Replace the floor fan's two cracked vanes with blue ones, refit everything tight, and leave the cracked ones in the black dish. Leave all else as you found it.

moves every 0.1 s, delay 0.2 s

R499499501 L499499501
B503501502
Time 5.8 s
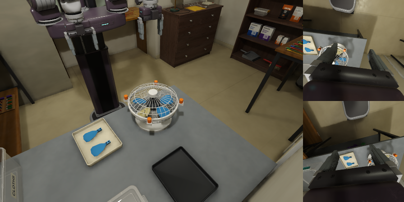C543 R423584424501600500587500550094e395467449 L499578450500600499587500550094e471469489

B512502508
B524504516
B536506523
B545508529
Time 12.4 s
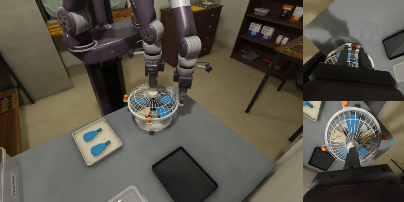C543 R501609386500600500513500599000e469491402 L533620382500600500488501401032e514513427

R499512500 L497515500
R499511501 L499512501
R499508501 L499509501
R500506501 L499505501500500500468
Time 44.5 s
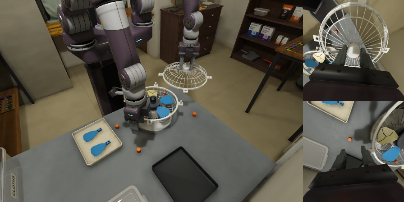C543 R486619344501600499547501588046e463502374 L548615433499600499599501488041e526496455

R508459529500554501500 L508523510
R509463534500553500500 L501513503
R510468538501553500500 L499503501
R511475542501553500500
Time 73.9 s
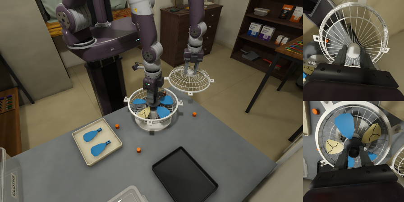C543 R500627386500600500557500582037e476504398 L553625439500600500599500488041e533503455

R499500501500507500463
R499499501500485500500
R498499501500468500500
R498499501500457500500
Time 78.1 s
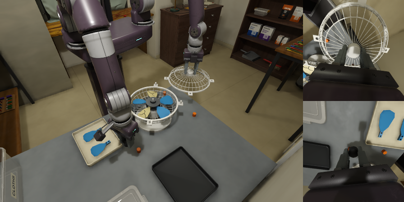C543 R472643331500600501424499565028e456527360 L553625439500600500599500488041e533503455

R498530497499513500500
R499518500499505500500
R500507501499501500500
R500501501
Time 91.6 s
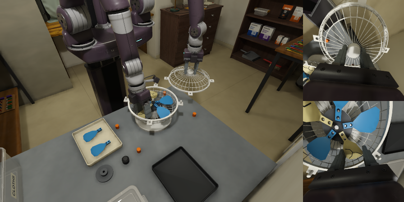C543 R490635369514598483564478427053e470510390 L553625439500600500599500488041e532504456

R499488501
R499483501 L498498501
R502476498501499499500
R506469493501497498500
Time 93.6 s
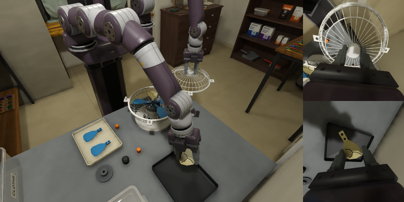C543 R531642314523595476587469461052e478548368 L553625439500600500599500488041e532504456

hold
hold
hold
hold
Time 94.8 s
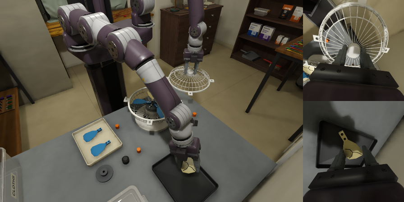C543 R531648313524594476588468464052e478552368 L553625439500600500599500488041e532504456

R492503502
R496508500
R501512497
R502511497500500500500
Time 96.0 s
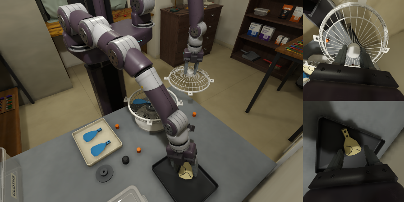C543 R530655313523594476588469463063e477559368 L553625439500600500599500488041e532504456

R497479502
R486480504501503500500
R472487507503506501500
R456494511505510502500
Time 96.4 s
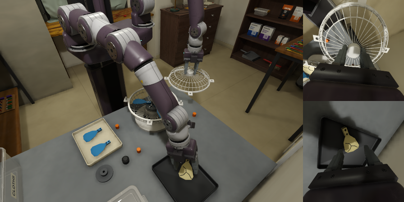C543 R527648314523594475587469462063e477549367 L553625439500600500599500488041e532504456

R445500514506513503500
R440502515506513503500
R439502515506514504500
R439502516507514504500
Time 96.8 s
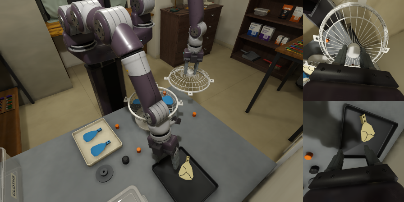C543 R506647319517596479580474445063e471535364 L553625439500600500599500488041e532504456

R438503516507514504500
R438503516507514504500
R438503516506514504500
R438502516506514504500
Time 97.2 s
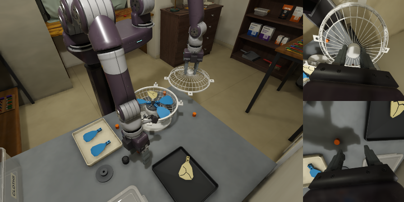C543 R479649327508599486567484428063e461527359 L553625439500600500599500488041e532504456

R439502516507514504500
R441502515507514503500
R445502515507513503500
R456501512505510502500
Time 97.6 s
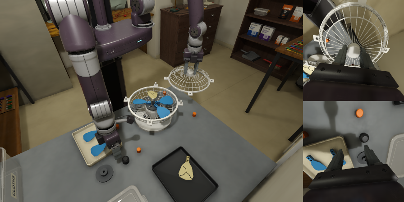C543 R453650334502600495551494414063e447524354 L553625439500600500599500488041e532504456

R470501509503507501500
R485500504
hold
R499499501500500501500
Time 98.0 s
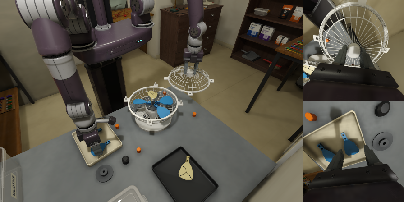C543 R440650338500600500542499409063e437524352 L553625439500600500599500488041e532504456

hold
R500499501
hold
hold
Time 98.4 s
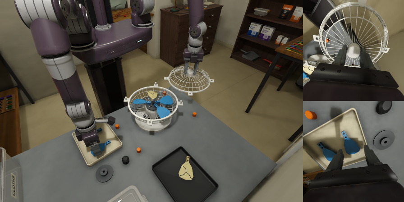C543 R440650338500600500542500409063e437524352 L553625439500600500599500488041e532504456

R497506502
R495513503500501500500
R496516502
R498515501
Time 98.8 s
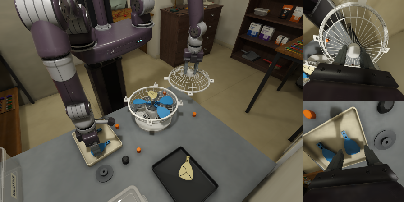C543 R439653339500600500541500409063e437527351 L553625439500600500599500488041e532504456

R499511501
R500507500
R500503501
hold
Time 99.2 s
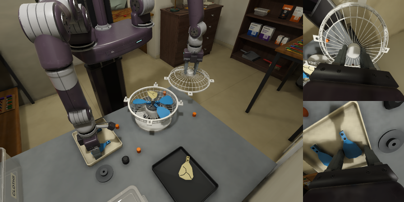C543 R438659339500600500541500409063e437532350 L553625439500600500599500488041e532504456

hold
R500499501
hold
R500498501
R500498501500500500482
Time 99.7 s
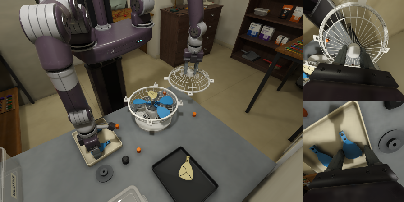C543 R438659339500600500541500409063e437532350 L553625439500600500599500488041e532504456

hold
hold
hold
R499498501
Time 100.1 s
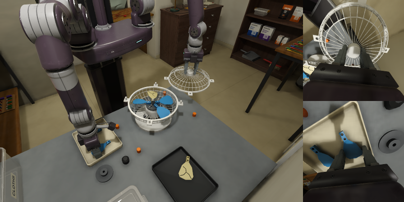C543 R438659339500600500541500409053e437532350 L553625439500600500599500488041e532504456

R499491501500500500490
R500482501
R502469503500499500500
R506458506499498499500
R515453511497496499500
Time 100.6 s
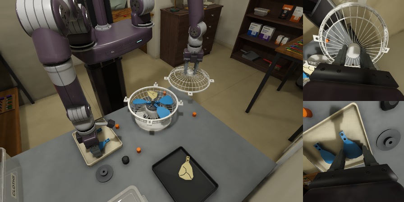C543 R439651339500600499541499409053e437524352 L553625438500600500599500488041e532504456

R526454517495494499500
R536463524495493498500e526464526 Le499500500
R542472529495492497500
R546481531495492496500
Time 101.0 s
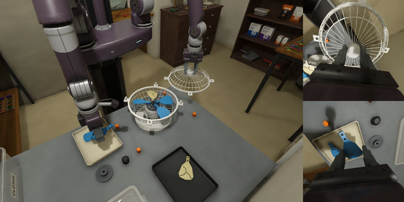C543 R449632345503600493548492413053e444506363 L553625439500600500599500488041e531504456

R549487532495492495500
R550488533496492494500
R550489534497492494500
R547492532496493497500
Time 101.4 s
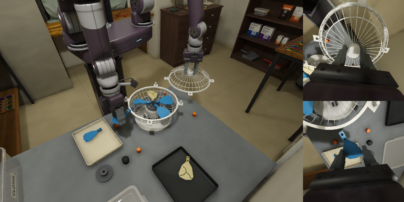C543 R471625357510598485558482420053e458499376 L553625439500600500599500488041e532504456

R542496528495494500500
R530507520496495501500
R517518512497497501500
R507519505
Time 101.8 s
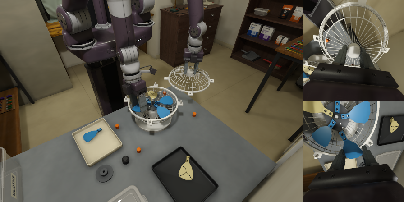C543 R488624368511597480564477427053e471499388 L553625439500600500599500488041e532504456

R501513501
R499506501
hold
hold
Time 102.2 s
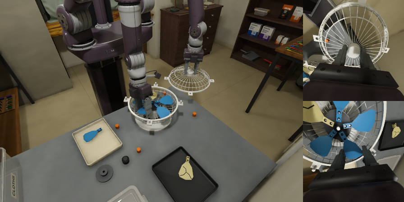C543 R490631369511597479565476428053e476505388 L553625439500600500599500488041e532504456

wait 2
R499500500
hold
R499500500500501501500
R499500500
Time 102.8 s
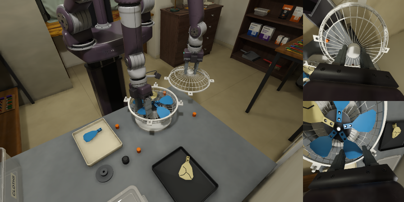C543 R490631370511597478565476428053e476505388 L553625439500600500599500488041e532504456

R498501500500501501500
R498502500
hold
R499500500
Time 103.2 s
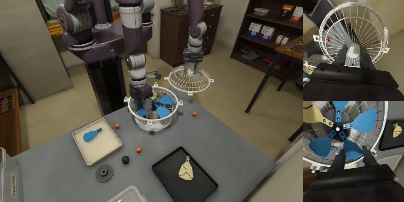C543 R490631369509597478564477427053e477506388 L553625439500600500599500488041e532504456

R500500500
hold
R500500501
R500501502
R499501501
R498501501
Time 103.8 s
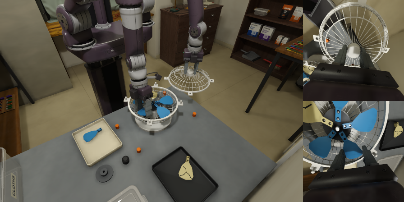C543 R490632369510597479564478427053e477506388 L553625439500600500599500488041e532504456

R498501500
R498502500
R499502500
R499503500
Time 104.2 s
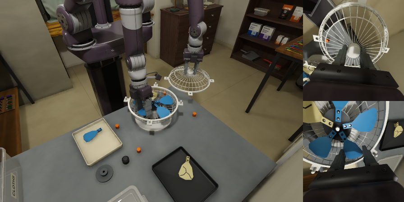C543 R490632369510597479564478427053e477507388 L553625439500600500599500488041e532504456

hold
hold
R499502501
hold
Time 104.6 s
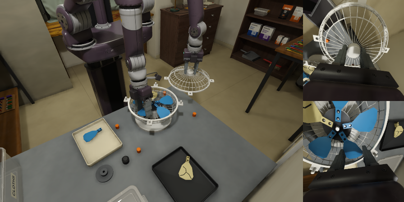C543 R490632369510597479564478427053e477507387 L553625439500600500599500488041e532504456

hold
R499499501
R499496501
R499493501
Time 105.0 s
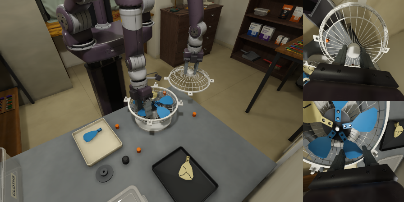C543 R490632369510597479564477427052e477507388 L553625439500600500599500488041e532504456

R499492501
hold
hold
hold
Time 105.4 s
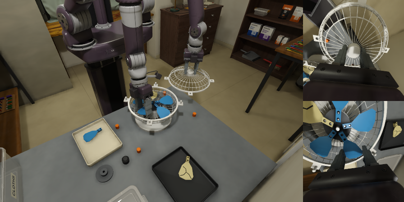C543 R490630369510597478564477427052e476505389 L553625439500600500599500488041e532504456

R499499500
hold
hold
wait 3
R499500500
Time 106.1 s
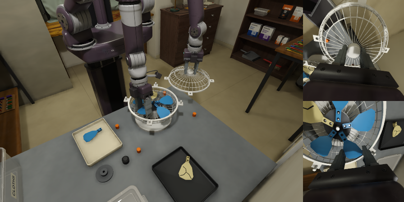C543 R490630369509597478564477427052e476505388 L553625439500600500599500488041e532504456

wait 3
R499502499499501501500
R498504499498501503500
R499504500
R499503501
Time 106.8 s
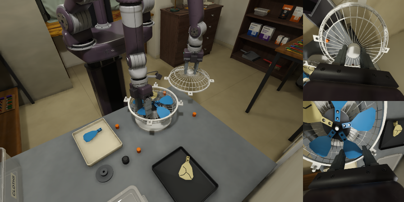C543 R490631369507597477564478427052e478506388 L553625439500600500599500488041e532504456

R498501500
hold
R499501500
R500501501
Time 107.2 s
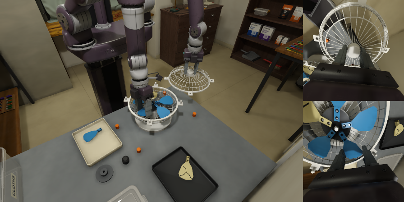C543 R490632369507597477564478427052e478507388 L553625439500600500599500488041e532504456

hold
R500501502
R499501502
R498501500
R498500499
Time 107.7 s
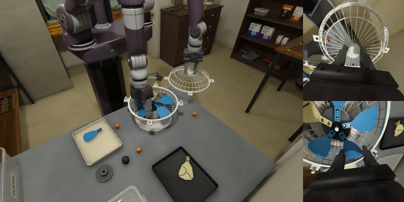C543 R490632369506597477564478427052e479507389 L553625439500600500599500488041e532504456

R499500499
R499501499
R499501500
hold
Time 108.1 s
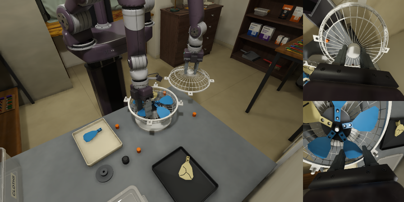C543 R490633369506597477565478427052e479508388 L553625439500600500599500488041e532504456

hold
hold
R499502500
R499504500
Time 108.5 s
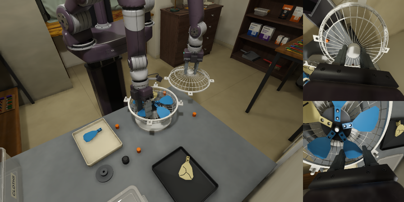C543 R490633369506597477565478427052e479508388 L553625439500600500599500488041e532504456

R499503500
R499501500500500500511
hold
hold
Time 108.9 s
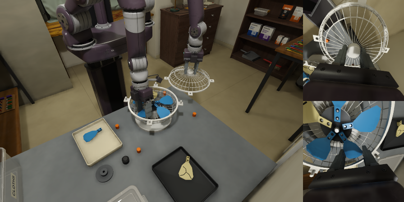C543 R490635369506597477564478427063e479509388 L553625439500600500599500488041e532504456

hold
R499497500
R499488501
R499478501500499500500
R499477502500492501500
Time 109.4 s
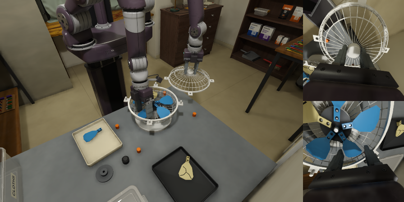C543 R490631369506597477565478427063e478507388 L553625439500600500599500488041e532504456

R500480504501483502500
R501485507502468502500
R502489510502455503500
R503492514501450504500
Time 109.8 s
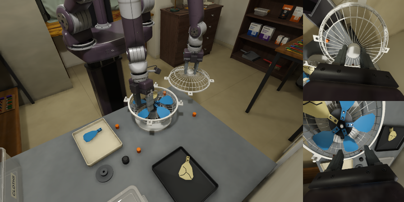C543 R491624371511598481583481448063e473499390 L553625439500600500599500488041e532504456

R503495518500449505500
R504497520499448507500
R505498521499448509500
R506499523500449510500
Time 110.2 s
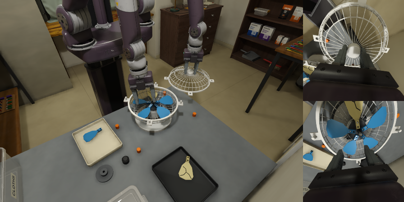C543 R493621378513599491597489523063e471496393 L553625439500600500599500488041e532504456

R505500524500449509500
R505500524502448508500
R505500523503448507500
R504499522504448507500
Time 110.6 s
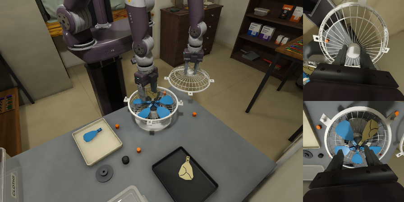C543 R496621388503600498552500586063e476497399 L553625439500600500599500488041e532504456

R504499522504448507500
R504501521506448506500
R503502518507448506500
R502504515508448505500
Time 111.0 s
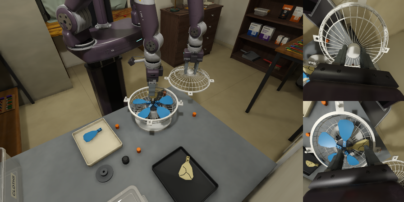C543 R499622398492600503474495596063e480499405 L553625439500600500599500488041e532504456

R501506512509449505500
R500509508509452504500
R500510505507457503500
R499509502504471501500
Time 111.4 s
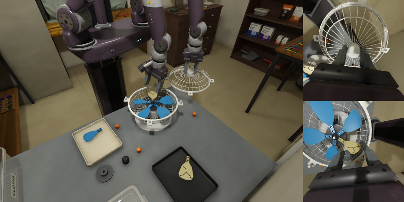C543 R500625403481598505415481550063e485504408 L553625439500600500599500488041e532504456

R499507501501486500500
R499504500500494500500
hold
hold
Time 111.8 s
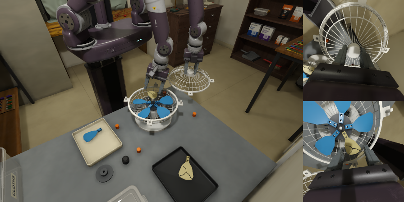C543 R500628404478598502405478522063e487507409 L553625439500600500599500488041e532504456

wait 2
R498507502
R497515503
R497515502
R496512501
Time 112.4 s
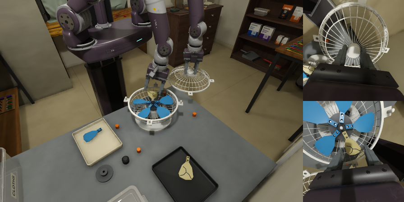C543 R500632404478598502405478522063e489510409 L553625439500600500599500488041e532504456

R497509501
R497505501
R498502500
R499500500500499500482
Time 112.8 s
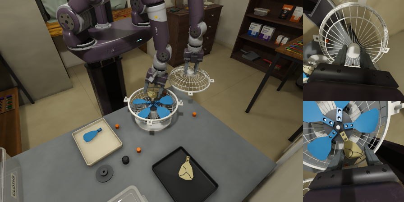C543 R499636405478598502405478522063e490513409 L553625439500600500599500488041e532504456

R499499500
R499499500500500499500
hold
R499499500501500500500
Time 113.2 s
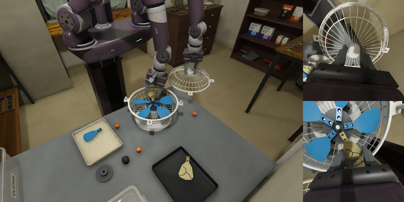C543 R499636405478598502405478521053e490513409 L553625439500600500599500488041e532504456

R499496500505500501490
R499494500509500501500
R499492500507500500500
R499490500
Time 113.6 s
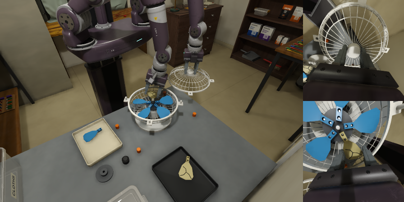C543 R499635405478597507405477520053e490513406 L553625439500600500599500488041e532504456

R499486500
R499480500499502500500
R499469498497508501500
R498460493494517502500
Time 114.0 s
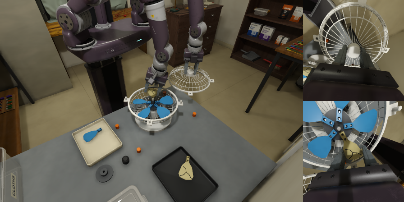C543 R499630404478597511405477520053e487508406 L553625439500600500599500488041e532504456

R500458483490531502500
R503462473488544502500
R506475461490550501500
R508489452491551499500
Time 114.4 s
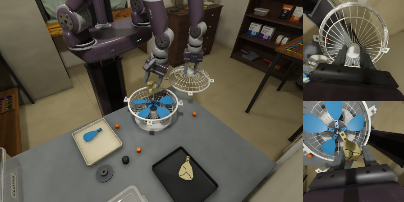C543 R500613399480598508419479555053e478495405 L553625439500600500599500488041e532504456

R508501448491552498500
R508509447490552498500
R509515448491552498500
R509518449492553498500
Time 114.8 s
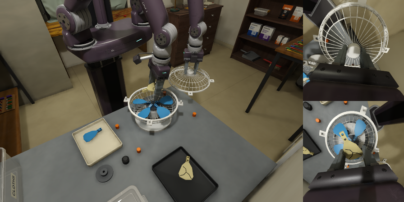C543 R503610378487599508482489598053e475498393 L553625439500600500599500488041e532504456

R508520449492553497500
R508520448492553497500
R508520448493553497500
R508520449494552496500
